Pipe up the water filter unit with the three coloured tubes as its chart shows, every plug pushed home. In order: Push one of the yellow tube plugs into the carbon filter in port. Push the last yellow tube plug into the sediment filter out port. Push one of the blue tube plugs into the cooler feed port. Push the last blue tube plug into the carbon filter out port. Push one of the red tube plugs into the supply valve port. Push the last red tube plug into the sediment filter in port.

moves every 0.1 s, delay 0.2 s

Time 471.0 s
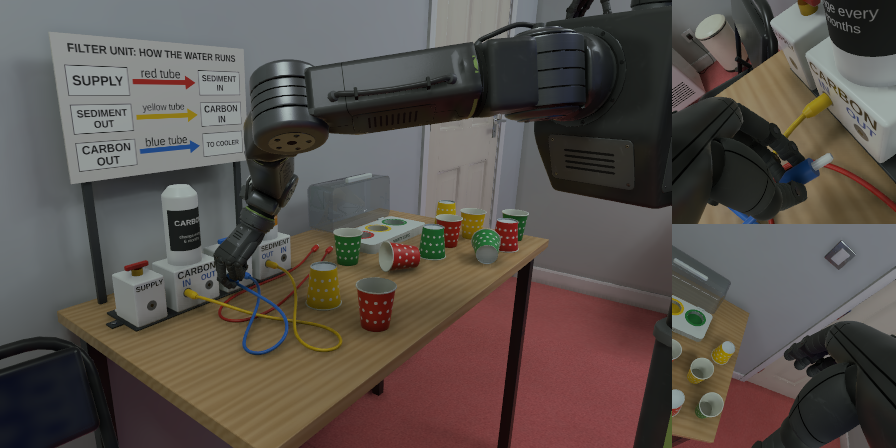C516 R646462545500600500446500584081t513490603i518589604m503590605r489590602l476588586e705443473 L451590462494595529564481575007t512473604i522452606m503453605r491464547l482465543e487509404

hold
hold
L501499499500500501500
hold
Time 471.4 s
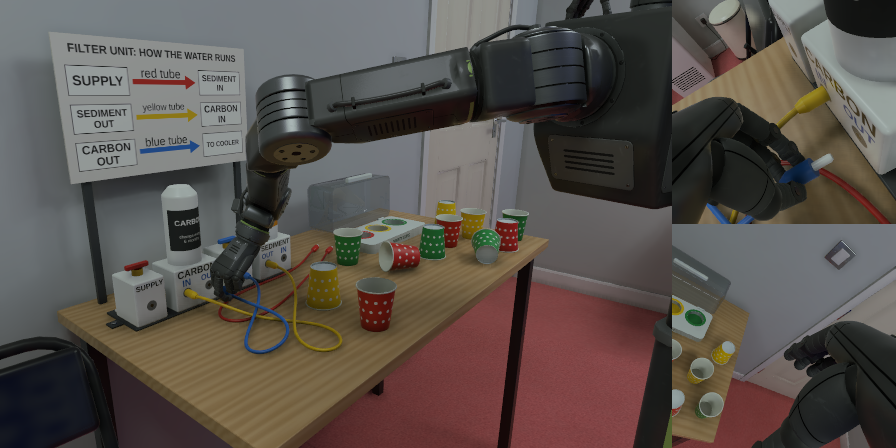C516 R646462545500600500446500584081t513490603i518589604m503590605r489590602l476588586e706443473 L450595462492595529559481578007t512472604i522452606m503454605r491464547l482465543e488510407

hold
hold
hold
hold
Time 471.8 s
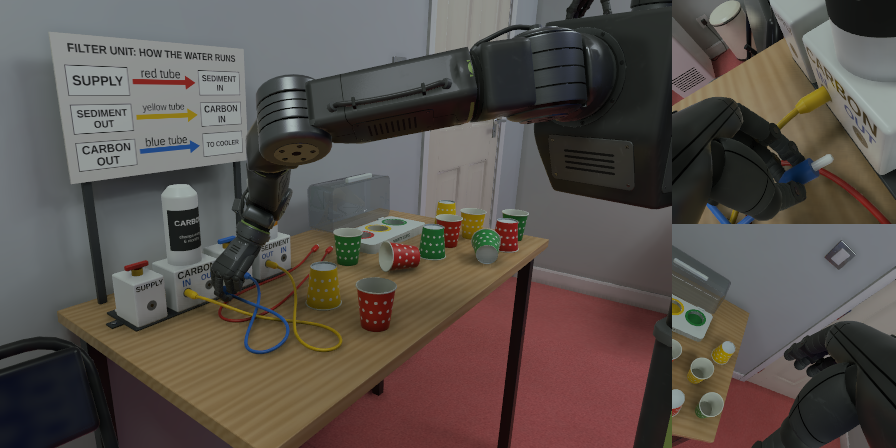C516 R646462545500600500446500584081t513490603i518589604m503590605r489590602l476588586e705443473 L450595462491595529560482578007t511472604i522452606m503454605r491464547l482465543e488510407

hold
hold
L497499502498498496500
L493498504495497493500
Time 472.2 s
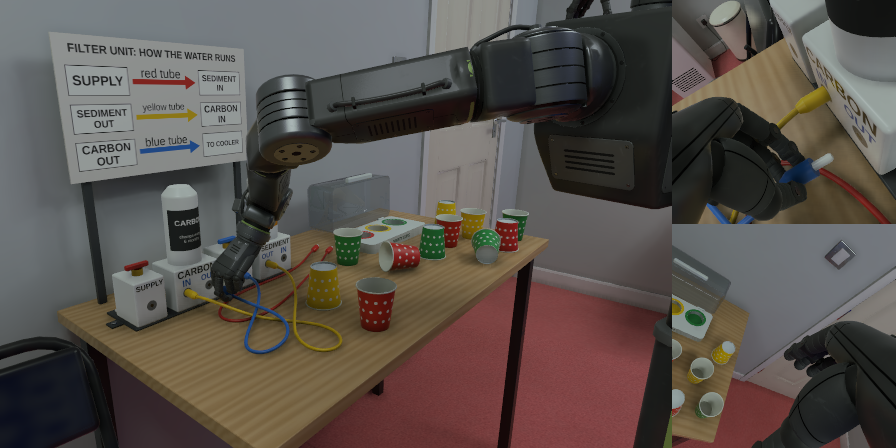C516 R646462545500600500446500584081t513490603i518589604m503590605r489590602l476588586e705443473 L450595462491595529560482578007t512473604i522452606m503453605r491464547l482465543e488510407

L491498506493496490500
L491497506492495489500e506502531
L491497506492495489500e507501537
L491497506492495490500e510501539
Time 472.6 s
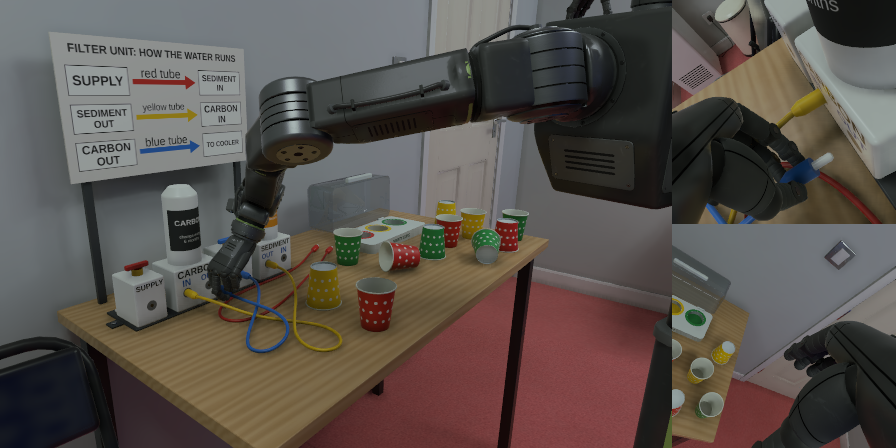C516 R646462545500600500446500584081t513490603i518589604m503590605r489590602l476588586e705443473 L448595463498597523556482581008t512473604i522452606m503453605r491464547l482465543e489512413

L492497506495497493500e509501531
L494497505e506502522
L495498504
L496499502
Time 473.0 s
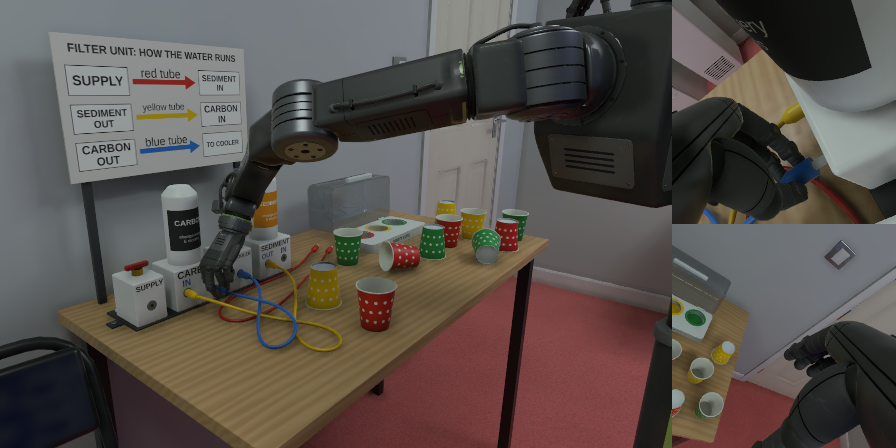C516 R646462545500600500446500584081t513490603i518589604m503590605r489590602l476588586e706443473 L445594465508598516549482585008t512473604i522452606m503453605r491464547l482465543e491511423

hold
L499499501
L499499500
hold
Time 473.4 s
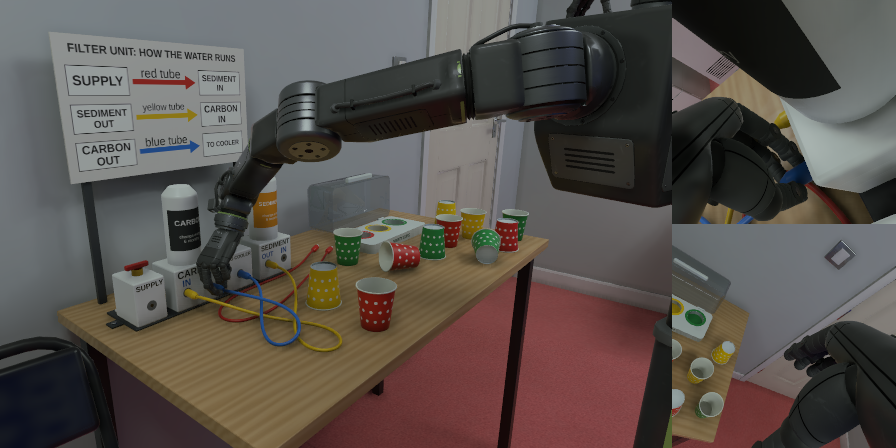C516 R646462545500600500446500584081t513490603i518589604m503590605r489590602l476588586e706443473 L444594466509598516549482585008t512473604i522452606m503453605r491464547l482465543e492512425

hold
hold
L500499500
L498499502500500500500
L497499503
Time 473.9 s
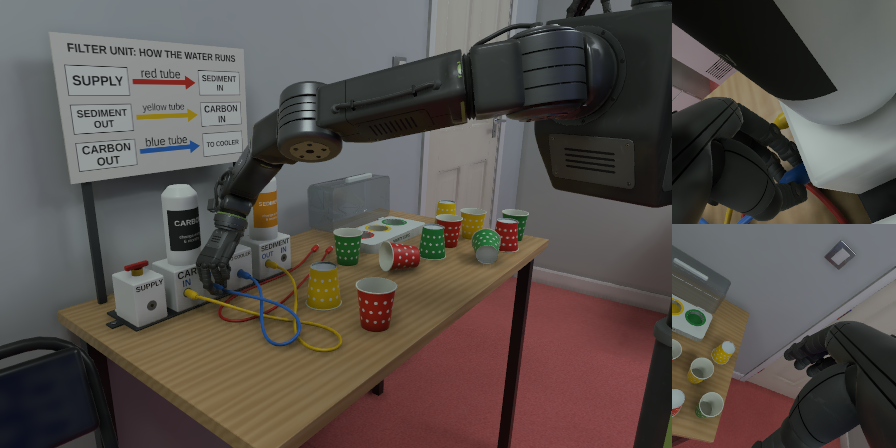C516 R646462545500600500446500584081t513490603i518589604m503590605r489590602l476588586e706443473 L444594466508598516549482585008t512473604i522453606m503453605r491464547l482465543e492512425

L496499504
L496499505
L496499505
L496499505
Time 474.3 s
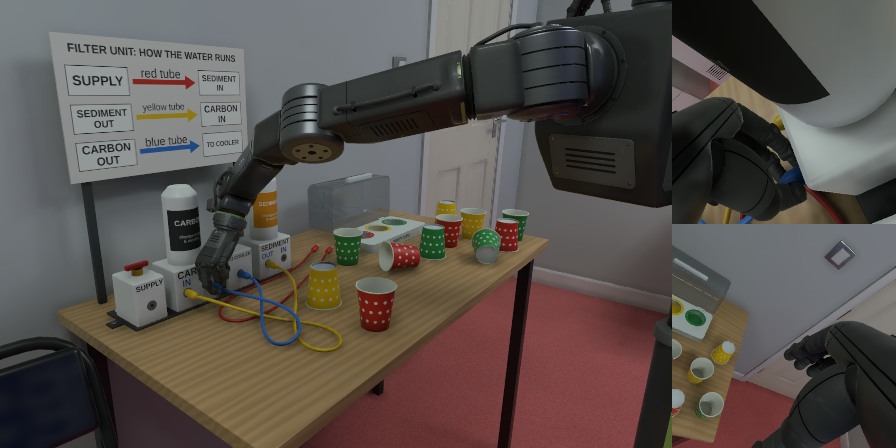C516 R646462545500600500446500584081t513490603i518589604m503590605r489590602l476588586e706443473 L443594467509598515549482585008t512473604i522452606m503452605r491464547l482465543e493513428

L501499499
hold
hold
hold
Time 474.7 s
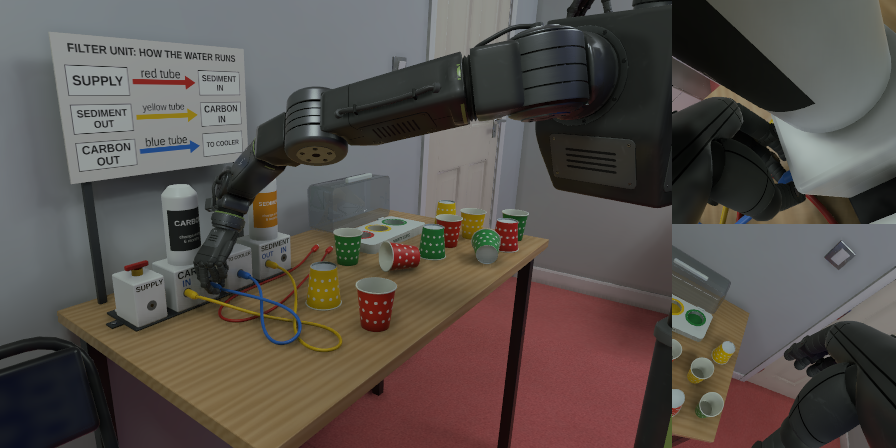C516 R646462545500600500446500584081t513490603i518589604m503590605r489590602l476588586e706443473 L442594468509598515549482585008t511473604i522452606m503452605r491464547l482465543e494514428

hold
hold
L499499501t504472488i495516493m501514493
L498499503t506462479i493522489m501519489
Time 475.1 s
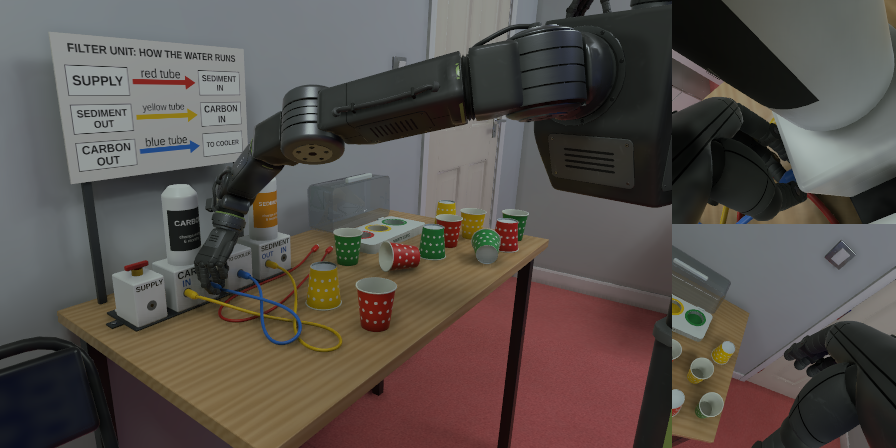C516 R646462545500600500446500584081t513490603i518589604m503590605r489590602l476588586e706443473 L442594468509598515549482585008t512473604i522452606m503452605r491464547l482465543e493513428

L497498505t507461478
L496498506i493522489
L495498507i493523489m500520488
L495498507t508461477m500521487
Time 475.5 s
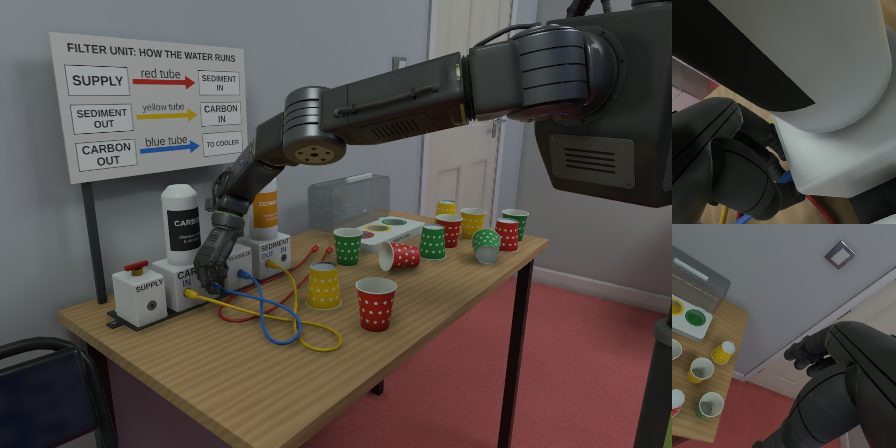C516 R646462545500600500446500584081t513490603i518589604m503590605r489590602l476588586e706443473 L442594468509598515549482585007t511472604i521452606m504452606r491464547l482465543e494514429

L496497507
L497497506
L498498507i493525488m499522487
L498499507
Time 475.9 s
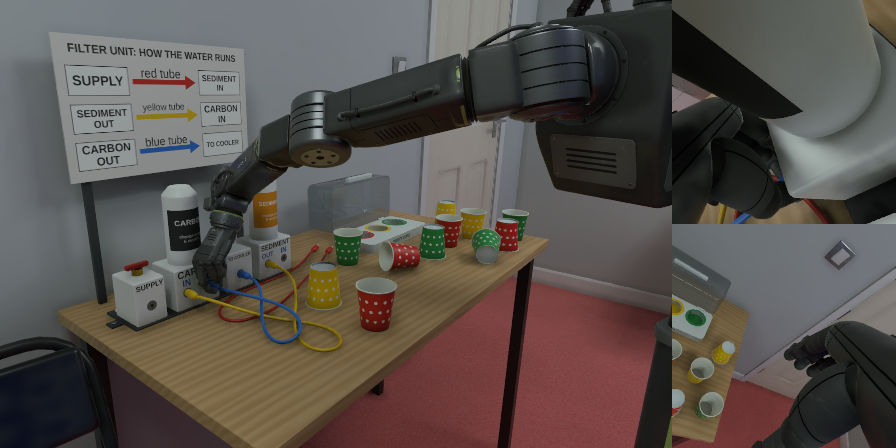C516 R646462545500600500446500584081t513490603i518589604m503590605r489590602l476588586e705443473 L441594469509598515549483586007t510471604i522452607m504451606r491464547l482465543e496515432

L497500507
L496501506
L496500505
L496499504
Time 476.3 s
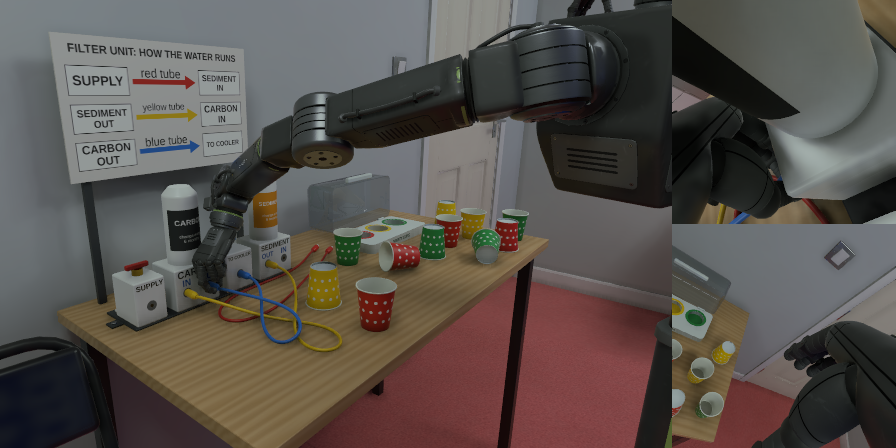C516 R646462544500600500446500584081t513490603i518589604m503590605r489590602l476588586e705443473 L441594469509599515549483586007t509470604i520451607m505450606r491464547l482465543e497516433

L496499505
L497499506
hold
hold
hold
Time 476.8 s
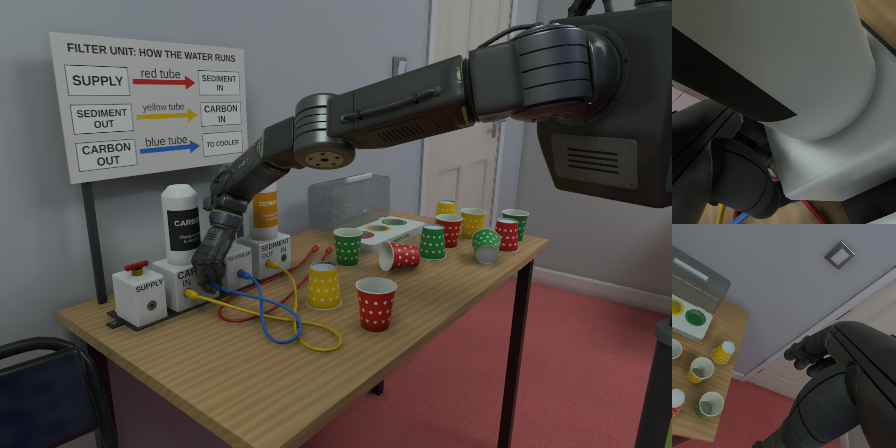C516 R646462544500600500446500584081t513490603i518589604m503590605r489590602l476588586e706443473 L441594469509599515549483586007t508470604i520451607m505450606r491464547l482465543e497516434

L499499503
L501499500
L502499498
L504500497
L504499496
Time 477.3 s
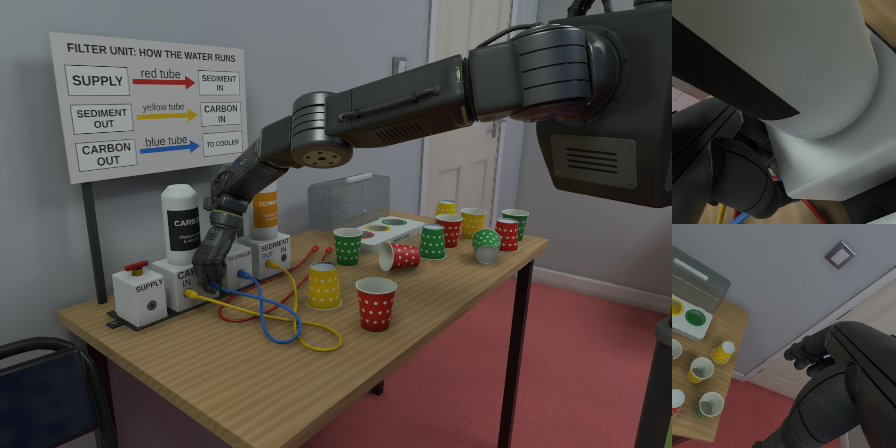C516 R646462545500600500446500584081t513490603i518589604m503590605r489590602l476588586e706443473 L441594469509599515549483586007t510471604i520451607m505450606r491464547l482465543e495515431

L505499496
hold
hold
hold
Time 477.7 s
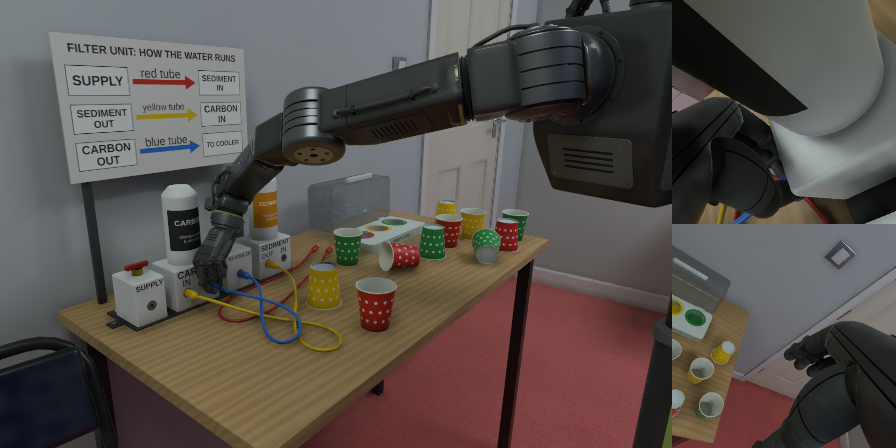C516 R645462545500600500446500584081t513490603i518589604m503590605r489590602l476588586e706443473 L442594468508598516549482585007t512471604i521451607m505451606r491464547l482465543e493513428

hold
hold
L502500498t505464480i494523489m498520488
L501500498t503479491i498508496m499509494r500501503l501502502
Lt501500499i499495499m500496498r500502507l501501504
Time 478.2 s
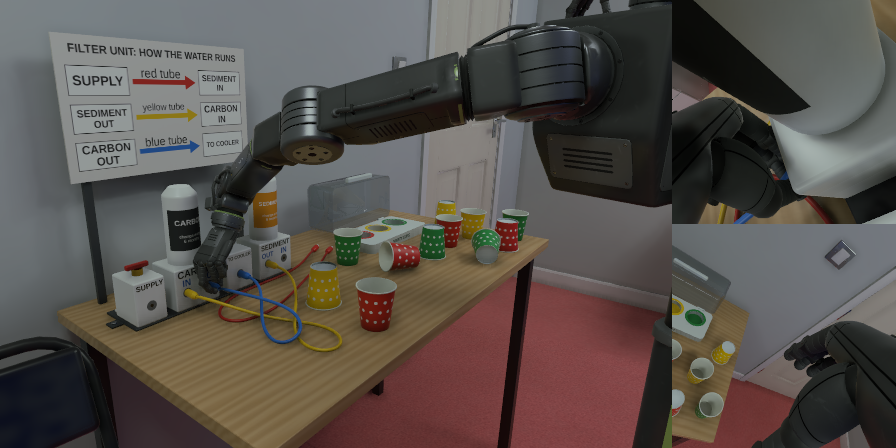C516 R645462545500600500446500584081t513490603i518589604m503590605r489590602l476588586e706443473 L442594468508598516549482585007t512471604i521452607m506451606r491464547l482465543e493513428

Lt501507500i500490499m500491499l501502506
Lt501508500i500490499m500491500r500500503l500501505
Lt500508500i499493499r500500502
Lt500504500i499498499m500498500r500500502
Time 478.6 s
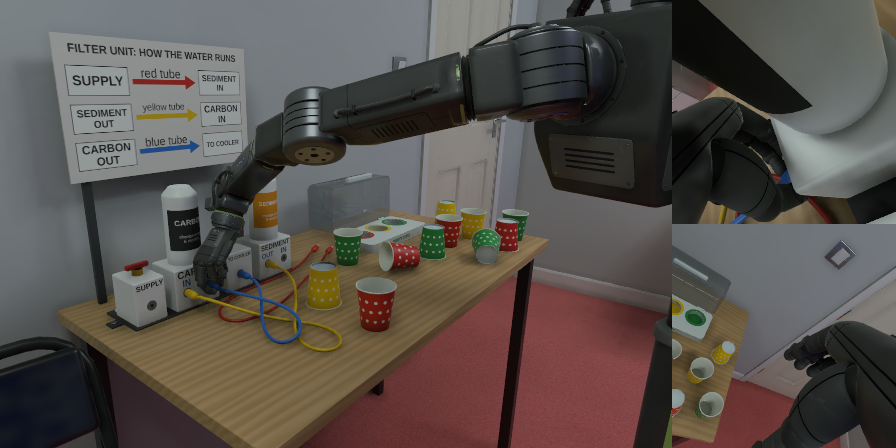C516 R646462545500600500446500584081t513490603i518589604m503590605r489590602l476588586e706443473 L442594468508598516549482585020t513476604i521444606m506444605r491466554l483467548e494514428

L501499500t500501500i499501500l500500501
Lt500499500m500501500r500500501
hold
hold
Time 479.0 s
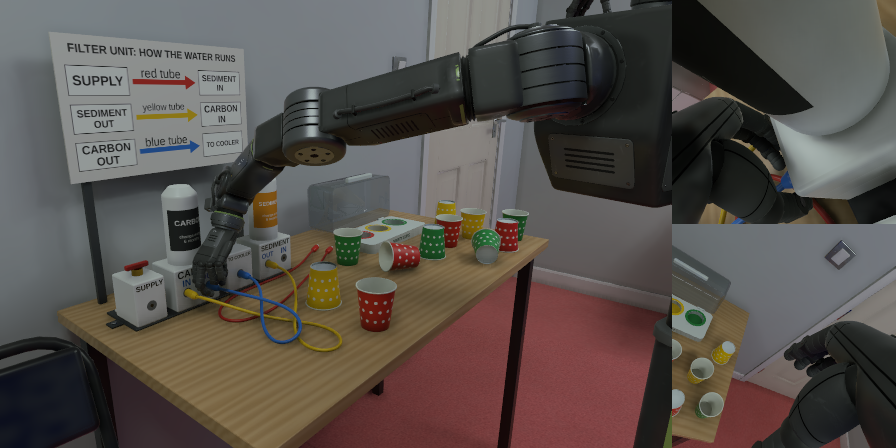C516 R646462545500600500446500584081t513490603i518589604m503590605r489590602l476588586e706443473 L442594468509598515549482585025t513480604i520442605m506442605r491466556l482467550e494514428

hold
L501499499
L502499499
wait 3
L507488496500503501500e492484490
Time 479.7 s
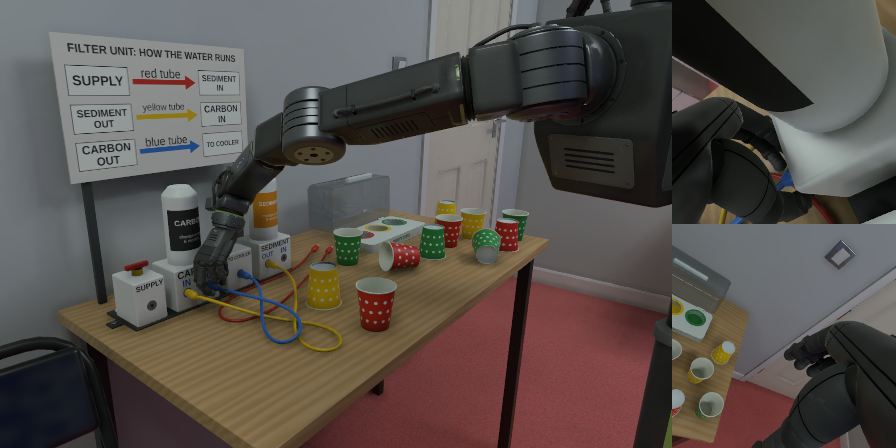C516 R646462545500600500446500584081t513490603i518589604m503590605r489590602l476588586e706443473 L442594468509598515549482585024t513479604i520442605m506442605r492466556l482467550e494514428

L515478493500506501500e486471478
L526470493500512503500e483462466
L537469494500517504500e485465464
L548469499499524505500
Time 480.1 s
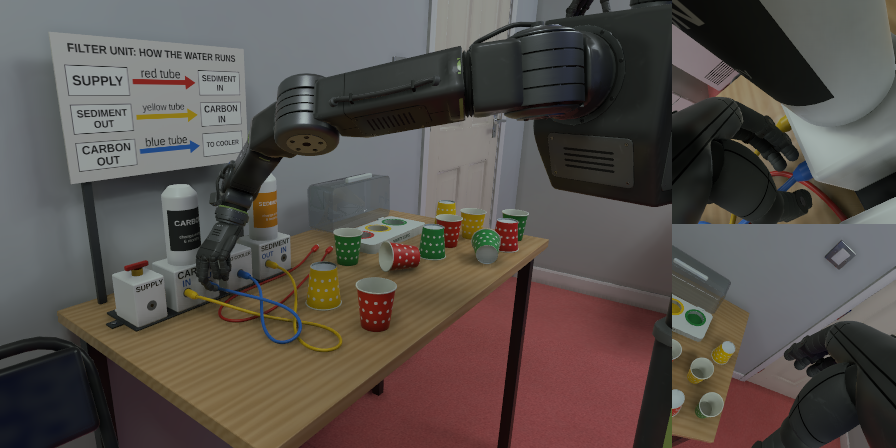C516 R645462545500600500446500584081t513490603i518589604m503590605r489590602l476588586e706443473 L446589467508599515554483582024t513479604i520442605m506442605r492466556l482467550e490506422

L557470503499530506500
Re499500502 L563471506499535507500e496471479
L566472508499536508500e498472485
L566473511499536507500e501472498
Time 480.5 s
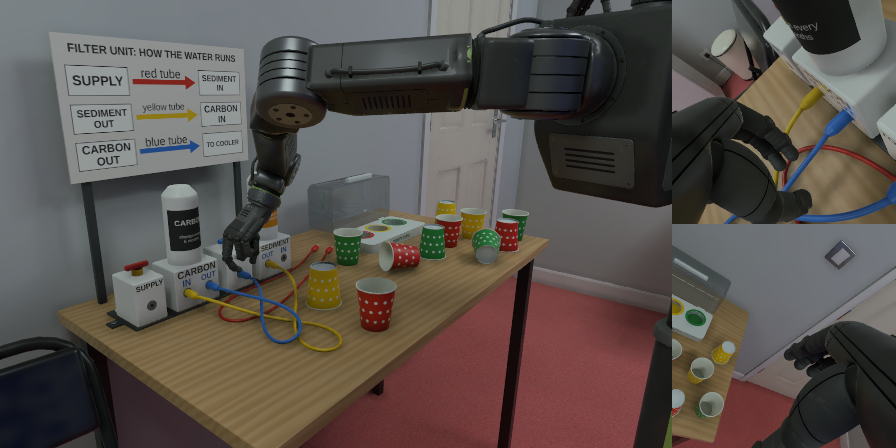C516 R646462545500600500446500584081t513490603i518589604m503590605r489590602l476588586e706443473 L462579468504599512578489562024t513479604i520442605m506442605r492466556l482467550e487497411

L563475515499534507500e503474508
L559478523499531505500e506476522
L554481532500528504500e509480533
L549485542500523503500
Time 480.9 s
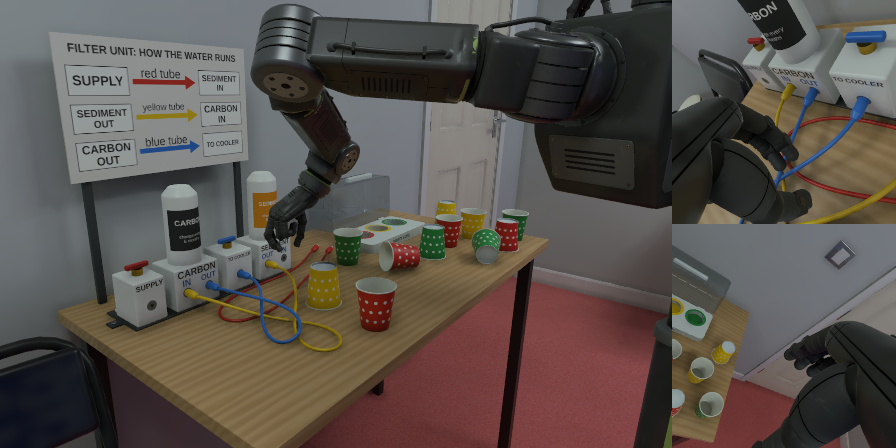C516 R646462545500600500446500584081t513490603i518589604m503590605r489590602l476588586e706443473 L482571472500599510596497528024t513479604i520442605m506442605r492466556l482467550e488488412

L544488550501520502500e517487550
L541491555501518501500e522485554
L539491558501517501500e525487553
L539492558501517501500e527493551
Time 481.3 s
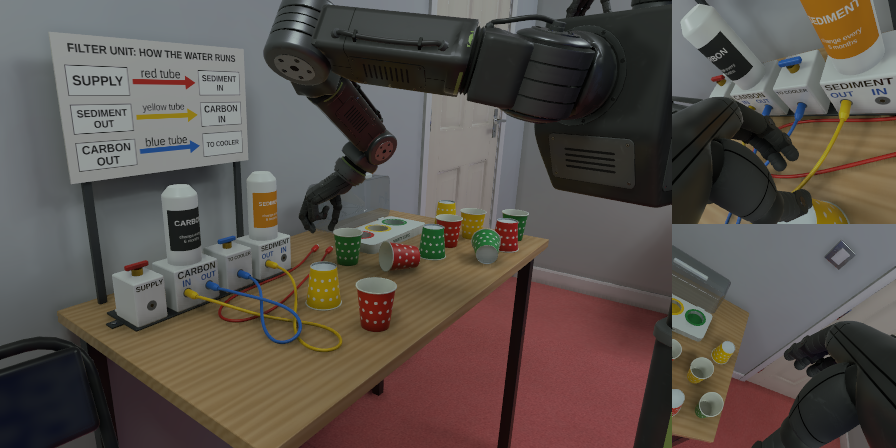C516 R646462545500600500446500584081t513490603i518589604m503590605r489590602l476588586e706443473 L497567488499599511600500504024t513479604i520442605m506442605r492466556l482467550e492483427

L539492559501516500500e527498546
L539492559501516500500e528501543
L538492559502516500500e529503540
L538492559502516501500
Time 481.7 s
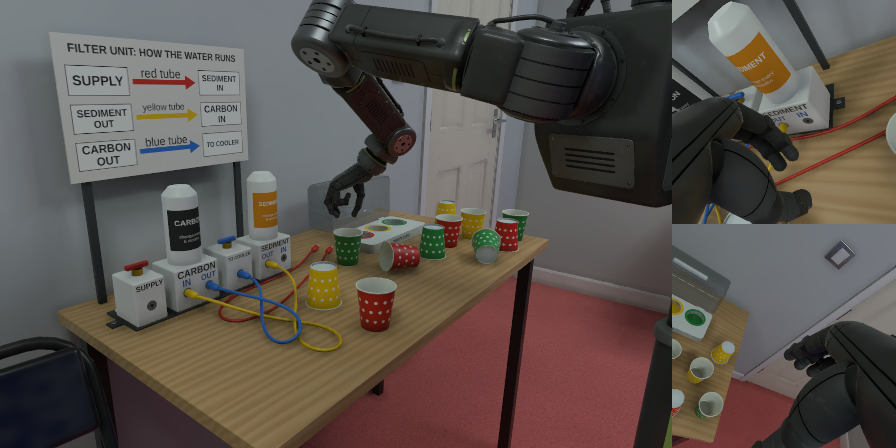C516 R646462545500600500446500584081t513490603i518589604m503590605r489590602l476588586e706443473 L510564508500599511599501485024t513479604i520442605m506442605r492466556l482467550e501481444

L538492559502516501500
L538492559502516501500
L536492555502515501500
L526494539502511500500
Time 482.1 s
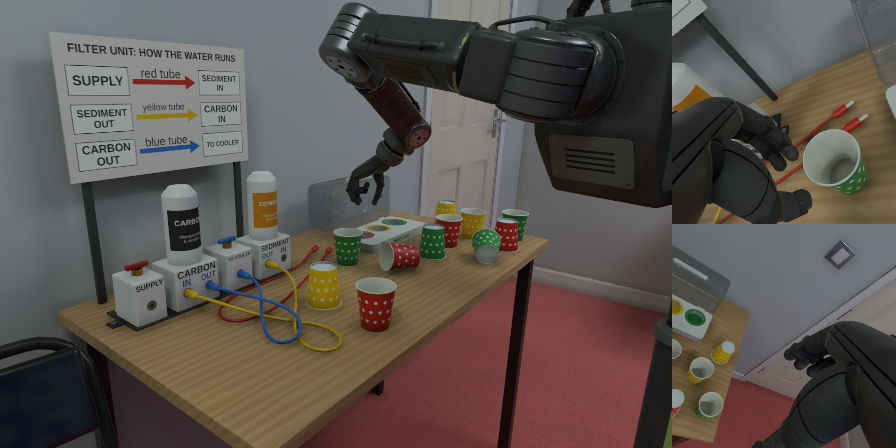C516 R646462545500600500446500584081t513490603i518589604m503590605r489590602l476588586e706443473 L522562528501599511595502468024t513479604i520442605m506442605r492466556l482467550e512483456

hold
hold
L499499500501501500500
hold
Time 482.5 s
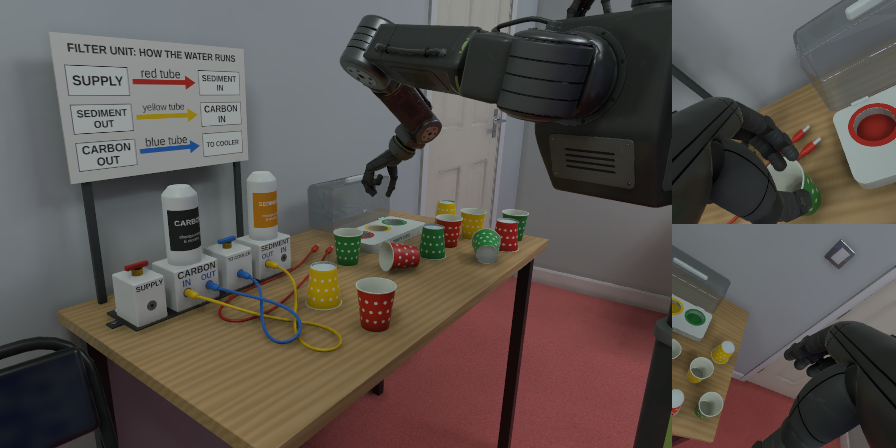C516 R646462545500600500446500584081t513490603i518589604m503590605r489590602l476588586e706443473 L529560538502599512591503459024t513479604i520442605m506442605r492466556l482467550e517485461

hold
hold
hold
hold
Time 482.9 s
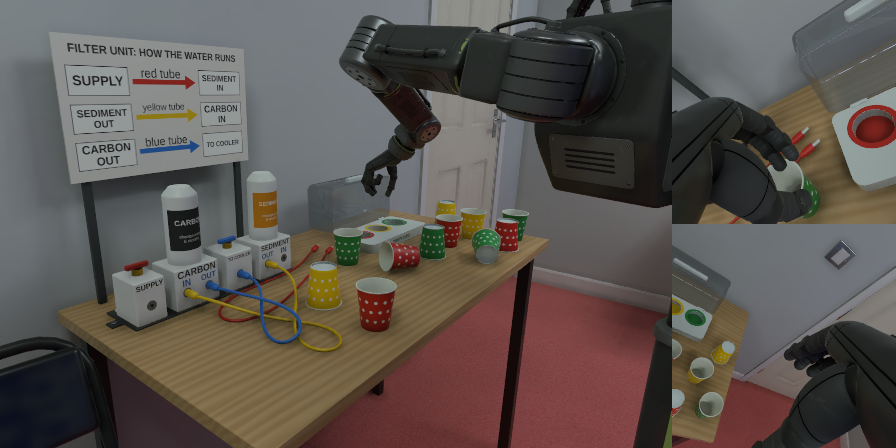C516 R646462545500600500446500584081t513490603i518589604m503590605r489590602l476588586e706443473 L529560538502599512591503459024t513479604i520442605m506442605r492466556l482467550e517486461

hold
L498499498
hold
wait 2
L500500499
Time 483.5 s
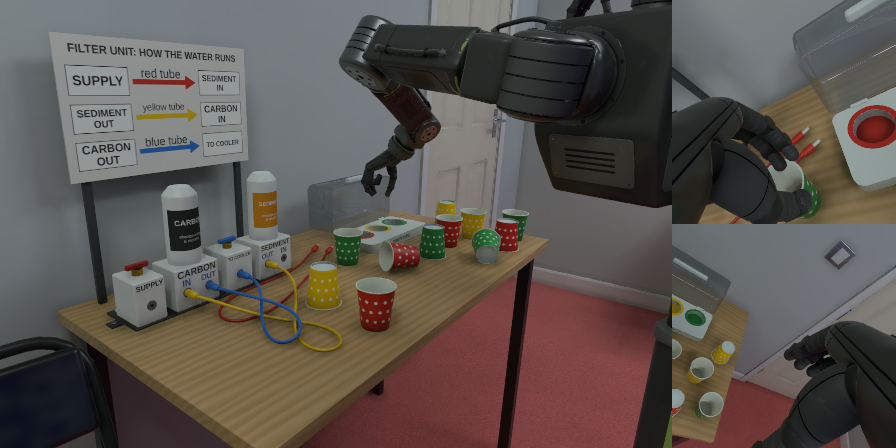C516 R646462545500600500446500584081t513490603i518589604m503590605r489590602l476588586e706443473 L528560538502599513591503459024t513479604i520442605m506442605r492466556l482467550e517485461

B507499505
B519498514
B533497524
B542497530
B548497534
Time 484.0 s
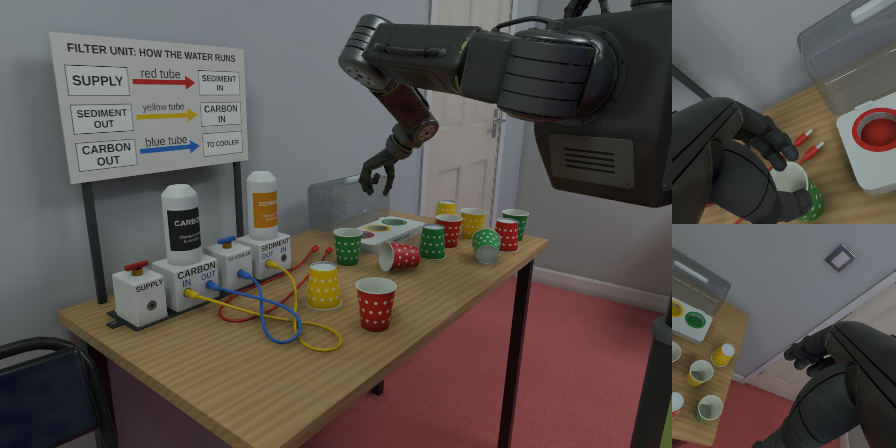C516 R642461548499600500444499583081t513490603i518589604m503590605r489590602l476588586e700443482 L524560539502599513592504461024t513479604i520442605m506442605r492466556l482467550e512486464

B548497534
L500498497 B544497531
B534497525
B522498516
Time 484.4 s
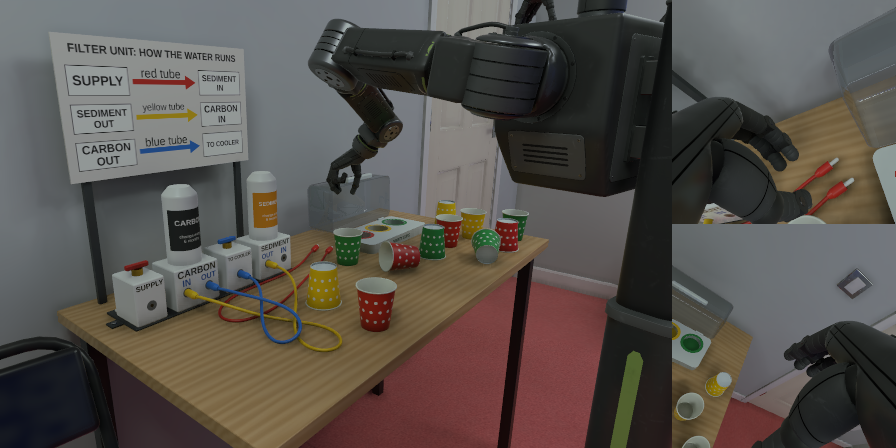C516 R617462569500600499436501577081t513490603i518589604m503590605r489590602l476588586e684443506 L502561548501599512595503470024t513479604i520442605m506442605r492466556l482467550e498486470

hold
hold
hold
hold
